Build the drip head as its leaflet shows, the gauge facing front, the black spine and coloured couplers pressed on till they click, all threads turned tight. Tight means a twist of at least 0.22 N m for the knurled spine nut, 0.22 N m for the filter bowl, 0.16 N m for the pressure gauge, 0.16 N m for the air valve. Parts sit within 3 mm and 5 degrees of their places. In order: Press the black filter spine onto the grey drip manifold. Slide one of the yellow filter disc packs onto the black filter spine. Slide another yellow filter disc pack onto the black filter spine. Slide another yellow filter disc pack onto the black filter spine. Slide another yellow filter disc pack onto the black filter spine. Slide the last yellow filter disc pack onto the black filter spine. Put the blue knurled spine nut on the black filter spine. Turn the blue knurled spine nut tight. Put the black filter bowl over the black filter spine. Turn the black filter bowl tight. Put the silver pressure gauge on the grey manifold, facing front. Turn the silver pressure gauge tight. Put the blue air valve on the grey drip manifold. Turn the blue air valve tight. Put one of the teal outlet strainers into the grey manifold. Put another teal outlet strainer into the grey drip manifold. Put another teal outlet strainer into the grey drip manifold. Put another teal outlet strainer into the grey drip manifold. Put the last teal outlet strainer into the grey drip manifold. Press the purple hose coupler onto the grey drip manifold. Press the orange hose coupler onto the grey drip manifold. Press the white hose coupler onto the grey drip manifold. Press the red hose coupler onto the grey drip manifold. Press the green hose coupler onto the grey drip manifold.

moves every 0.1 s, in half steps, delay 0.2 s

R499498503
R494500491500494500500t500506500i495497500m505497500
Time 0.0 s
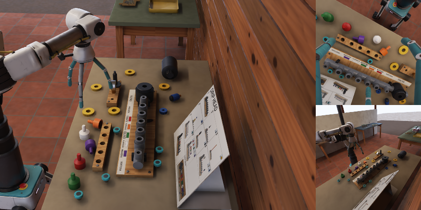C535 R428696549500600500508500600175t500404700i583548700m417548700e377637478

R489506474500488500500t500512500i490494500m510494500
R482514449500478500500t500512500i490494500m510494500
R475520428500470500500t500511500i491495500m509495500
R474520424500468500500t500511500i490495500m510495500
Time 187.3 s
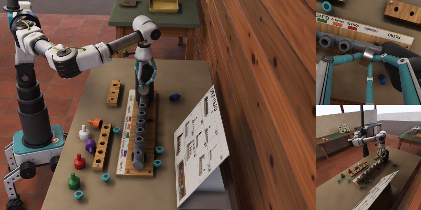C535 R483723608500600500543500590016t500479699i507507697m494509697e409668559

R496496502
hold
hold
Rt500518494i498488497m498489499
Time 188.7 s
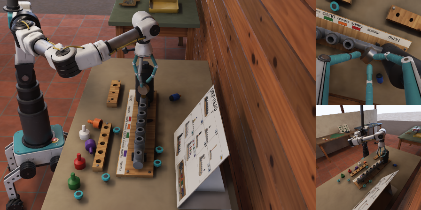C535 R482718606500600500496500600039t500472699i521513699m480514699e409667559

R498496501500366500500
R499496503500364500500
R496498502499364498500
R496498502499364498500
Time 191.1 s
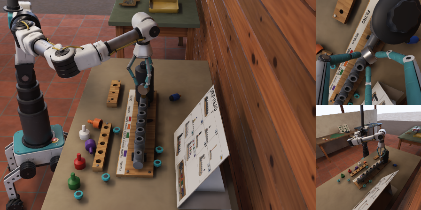C535 R481721605500600500600500505041t500473699i523514699m477513699e408667558

hold
hold
hold
Rt500502500i498499500m502499500
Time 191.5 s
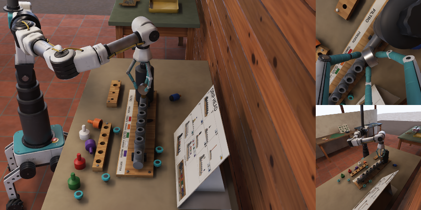C535 R481723605500600500600500506041t500473699i523514699m477513699e408668557

R498498501500504500500t500508500i493496500m504498500
R498498501500508500500t500510500i496497500
R497496503500514500500t500504500i496497500m503498500
R497496503499530498500t500503500i501500500m503498500
R495498504499550498500m503498501
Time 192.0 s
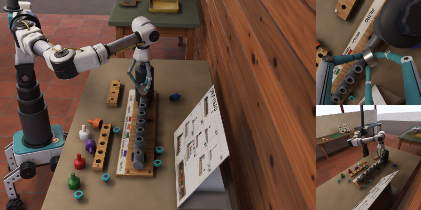C535 R481723605500600500600500502031t500480700i520511700m481511699e408668557

R493498505500580500500t500501499i498499499m500499500
R494498507500604500500t500510496i486492495m510494496
R495498509500620500500t500519494i474486491m521488491
R497496508500628500500t500515495i480489493m516491494
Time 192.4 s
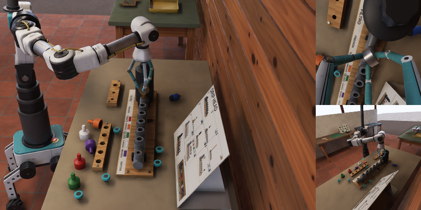C535 R480724606500600500587500451025t500482699i519511699m486507698e407669557

R497496508500630500500t500515495i478487492m515494494e500496500
R499496507500630500500t500515495i476485491m515497495
R500496506499628498500t500516495i474483490m516497494
R502496506499628498500t500517494i472482488m518496493
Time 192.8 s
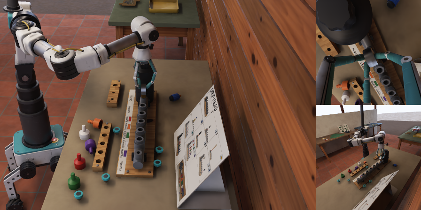C535 R480724607500600500535500406018t500486698i518512699m490501696e408668558

R502496506500630500500t500513495i476484491m514499495
R503496503500630500500t500514495i476483490m515499495
R503496501500630500500
R503496501500630500500e503496503
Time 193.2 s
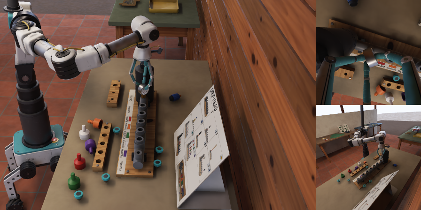C535 R481724608500600500457500410017t500487697i518512699m491500696e409669558

R502496499500630500500t500513496i477483491m514501496
R504496498500630500500
R503496497500628500500t500512496i478484491m514502496
R500496496500626500500m513503496
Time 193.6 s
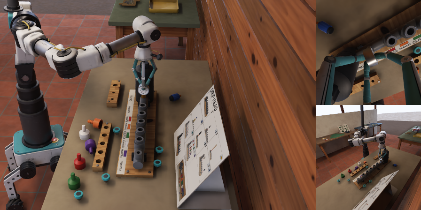C535 R483724608500600500402500479017t500487698i519512699m491500696e409668559

R500496496500616500500t500511497i479485492m512503497
R498496496500604500500i480485492m512504497
R497496497500586500500t500510497
R495496498500572500500t500509497i481486493m511504497e500496500
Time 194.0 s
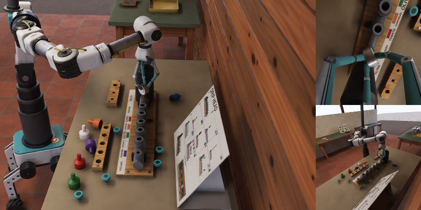C535 R484724607500600500412500547017t500486698i519511699m491501696e410669559

R495496498500564500500t500508497i482487493m509505498
R494496496500560500500i482490494m507500498
R494496496500560500500t500508497m506500498
R492496497499560503500m506499498
